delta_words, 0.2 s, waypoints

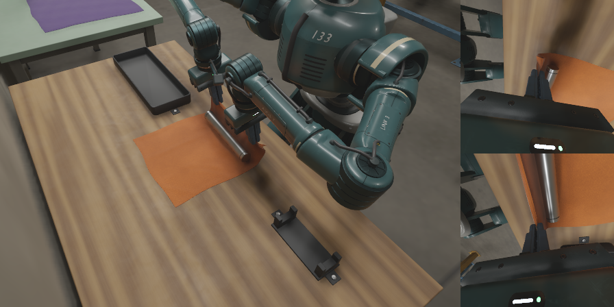R -23 576 758, 16 98 10, -84 19 -51, 3. L 73 574 599, 17 98 11, -83 20 -51, 2. Base. Camera 640, 2 73 69, 100 -2 0

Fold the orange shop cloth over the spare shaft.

R left 23 near 14 tipaway 4 tipright 6 open 1 L left 24 near 15 tipaway 4 tipright 7 open 1
